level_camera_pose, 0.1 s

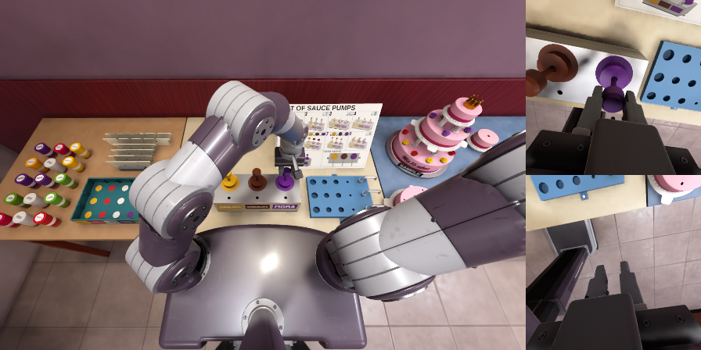R 412 567 133, 0 100 0, 100 0 0, 21. L 86 679 377, 1 100 -1, 100 -1 1, 31. Base. Head 0 62. Camera 884, 0 88 47, 100 0 0
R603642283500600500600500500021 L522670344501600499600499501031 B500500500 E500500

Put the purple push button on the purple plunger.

L522670344501600499600499501021
